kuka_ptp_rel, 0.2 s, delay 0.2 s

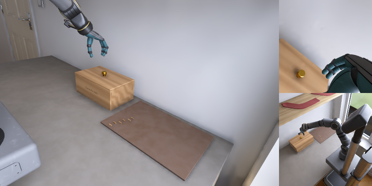R joints -3 30 31 89 -57 45 70, 569 189 244, 3 -2 -100, 99 -16 3, 43, tips 13 12 104, 18 68 105, 4 68 105. Torso joints 574. Base. Camera 80 -463 472, 70 55 -46, 65 -76 9

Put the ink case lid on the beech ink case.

GRIP(44.1)
